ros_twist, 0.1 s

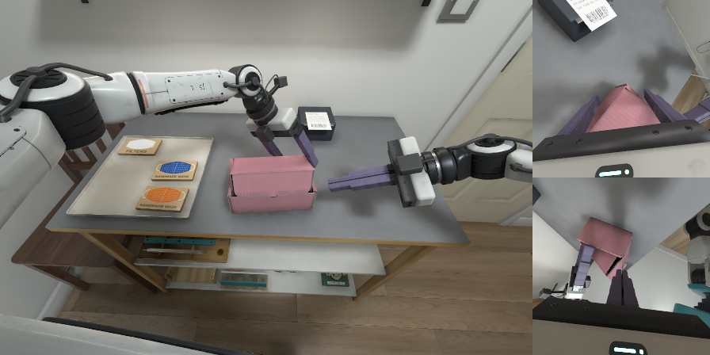R 467 -93 130, -1 89 -45, -95 -15 -28, 1. L 590 -4 73, 6 -51 -86, -43 -79 44, 105. Base. Camera 146 12 501, 65 10 -76, 16 -99 0

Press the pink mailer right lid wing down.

right_twist: {linear: {x: 0.168, y: -0.041, z: 0.017}, angular: {x: -0.35, y: 0.52, z: -0.09}}
right_gripper: {position: 0.000}
left_twist: {linear: {x: 0.000, y: 0.000, z: -0.009}, angular: {x: 0.02, y: 0.02, z: 0.02}}
left_gripper: {position: 0.105}
cmd_vel: {linear: {x: 0.000, y: 0.000}, angular: {z: 0.00}}
